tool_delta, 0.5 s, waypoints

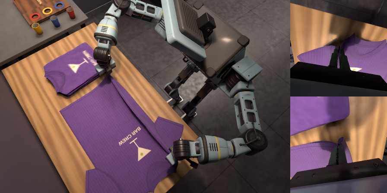R -216 1033 637, 0 100 -1, 78 0 63, 3. L 166 1031 147, 1 100 0, -79 1 -61, 7. Base. Camera 1114, 1 90 43, 100 -1 0

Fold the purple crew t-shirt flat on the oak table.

R500495472500500500497 L500505472500500500499 B500500500
